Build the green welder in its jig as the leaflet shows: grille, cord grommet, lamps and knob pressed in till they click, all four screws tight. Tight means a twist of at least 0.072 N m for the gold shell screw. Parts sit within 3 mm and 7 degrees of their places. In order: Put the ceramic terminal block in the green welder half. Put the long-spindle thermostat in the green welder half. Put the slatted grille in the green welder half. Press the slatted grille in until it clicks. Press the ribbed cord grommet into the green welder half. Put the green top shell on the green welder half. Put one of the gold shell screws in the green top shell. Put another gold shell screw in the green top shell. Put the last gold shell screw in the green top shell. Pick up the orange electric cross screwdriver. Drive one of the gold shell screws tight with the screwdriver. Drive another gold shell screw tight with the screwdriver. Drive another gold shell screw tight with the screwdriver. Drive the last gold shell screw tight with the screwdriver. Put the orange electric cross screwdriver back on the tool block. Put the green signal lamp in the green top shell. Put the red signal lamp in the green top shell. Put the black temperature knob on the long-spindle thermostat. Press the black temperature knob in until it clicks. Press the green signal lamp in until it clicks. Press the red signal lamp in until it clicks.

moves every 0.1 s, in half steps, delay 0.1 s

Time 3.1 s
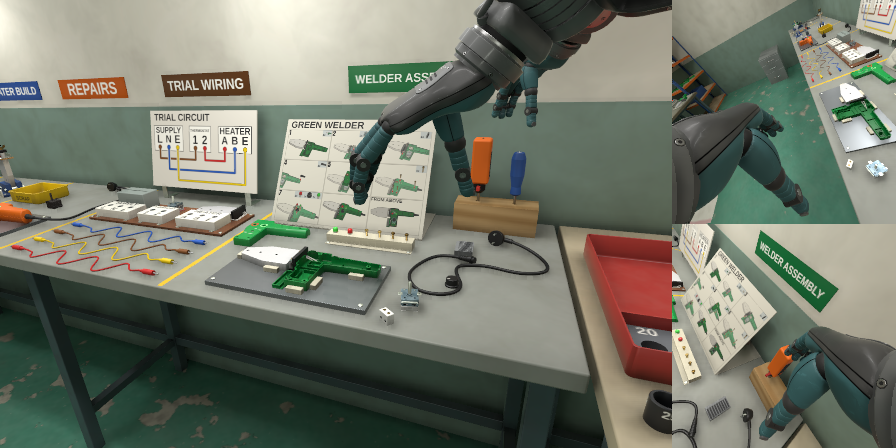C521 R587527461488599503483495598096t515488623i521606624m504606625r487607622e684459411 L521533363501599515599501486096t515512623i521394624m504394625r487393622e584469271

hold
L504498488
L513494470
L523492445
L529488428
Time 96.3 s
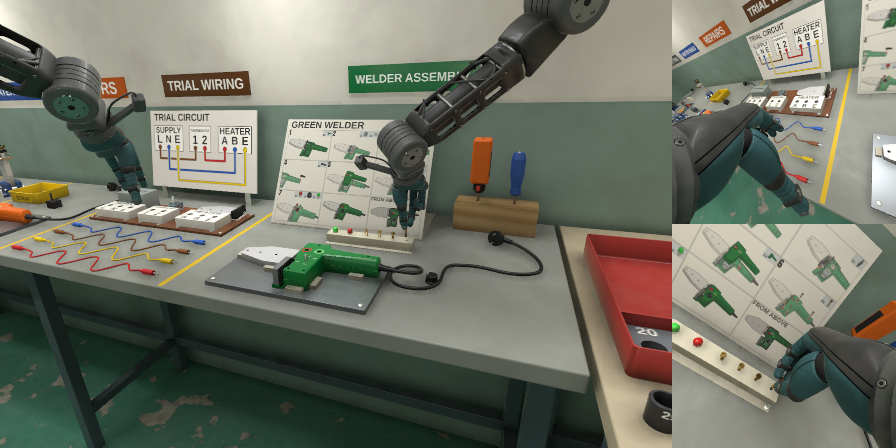C521 R535582464501600503538497592002t515540624i524556625m506557625r490540563e595478441 L402551439514599506537501407096t515512623i521394624m504394625r487393622e353451358

R422456470e464526509
R410468466e449540504
R402478463502498500500e435548500
R400486463e426550497
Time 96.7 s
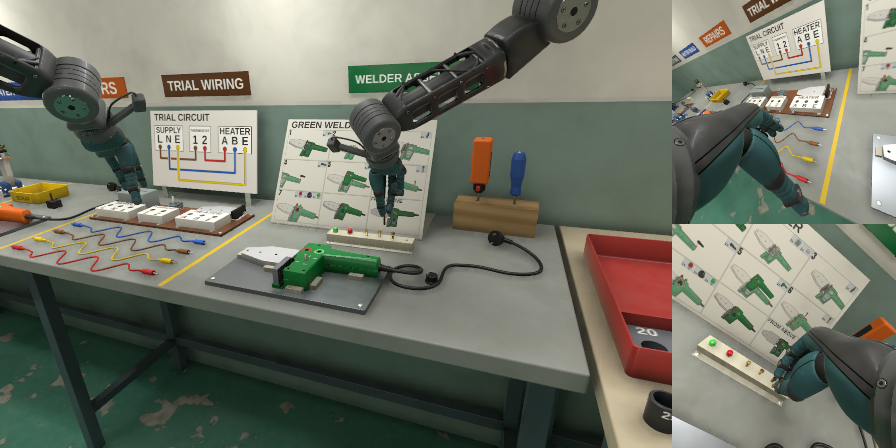C521 R520572458501600503538497592002t515540624i524556625m506557625r490541561e589482442 L402551439513599506537501407096t515512623i521394624m504394625r487393622e353451358

R402492465502500500500e420550492
R402500465e415546489
R410510466e415540485
R424520470e424532482
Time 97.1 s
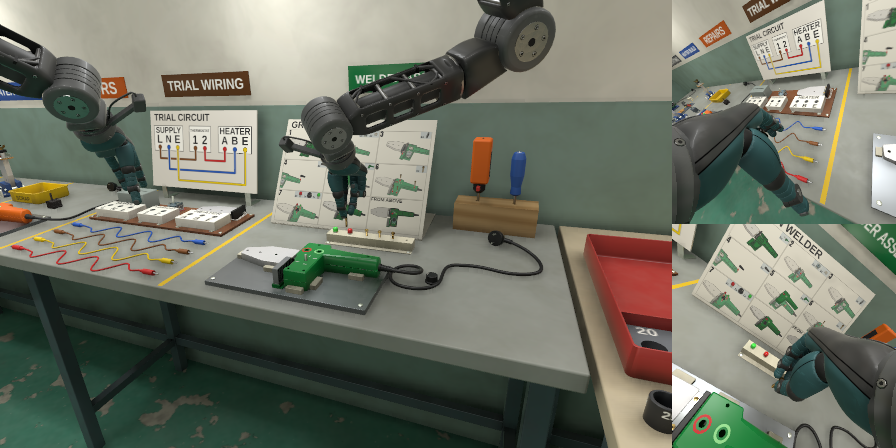C521 R499571451501600504538496593002t515540624i524556625m506557625r490541561e573493440 L402551439513599506537501407096t515512623i521394624m504394625r487393622e353451358

R450528480502500500500
R473530490
R490520497
hold
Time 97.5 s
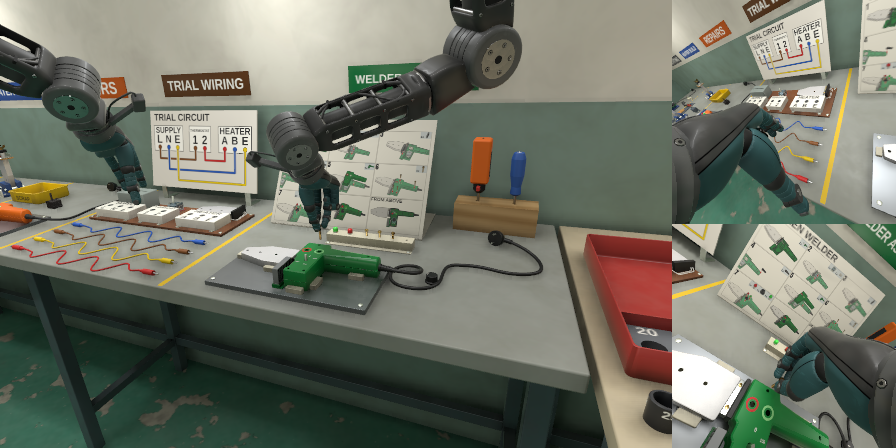C521 R487576446501600505538495592002t515540624i524556625m506557625r490541561e560498437 L402551438513599506537501407096t515512623i521394624m504394625r487393622e353451358

hold
hold
R500502500498500502500
R500504498496500501500
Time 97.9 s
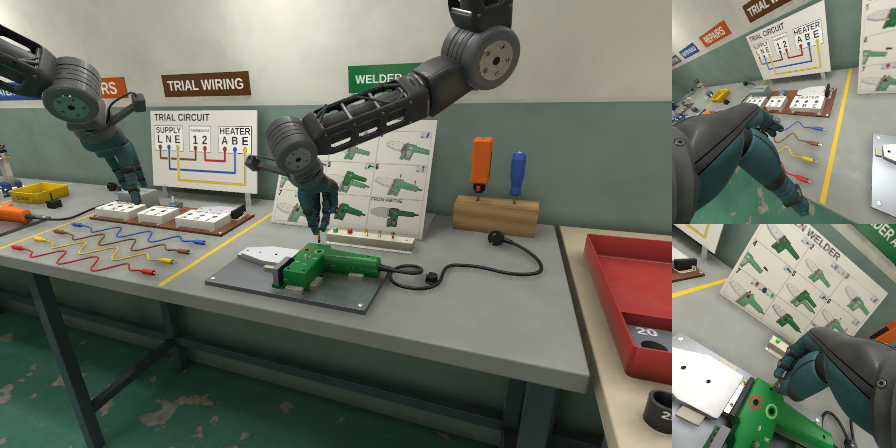C521 R487577446501600505538496592002t515540624i524556625m506557625r490541561e560498437 L402551439514599506537501407096t515512623i521394624m504394625r487393622e353451358

R502504498
hold
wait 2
R498500500
R498502500
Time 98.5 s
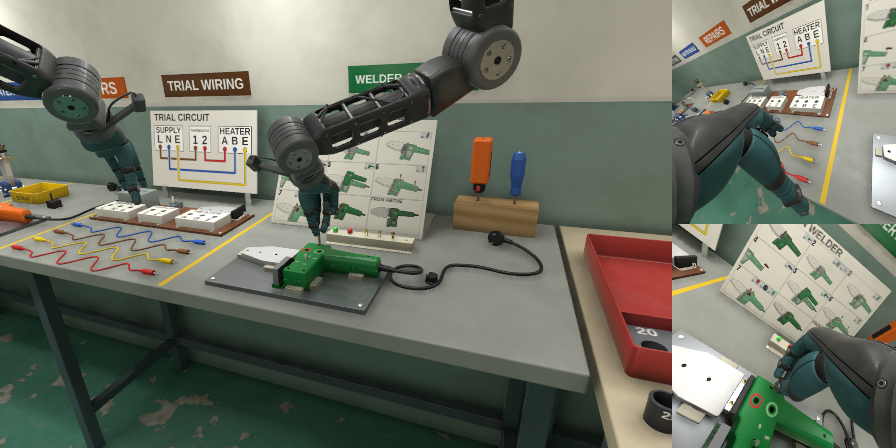C521 R487577446500600503538497593002t515540624i524556625m506557625r490541561e560498437 L402551439514599506537501407096t515512623i521394624m504394625r487393622e353451358

R498506500
R500508500
hold
hold
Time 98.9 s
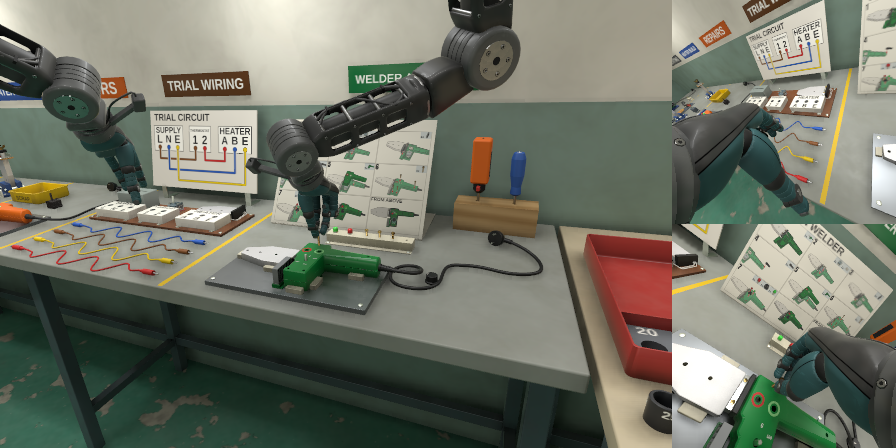C521 R487579446500600503538497593002t515540624i524556625m506557625r490541561e560498436 L402551439514599506537501407096t515512623i521394624m504394625r487393622e353451358

hold
R502510500498500502500
R502518502493500503500
R502524502
R500522502
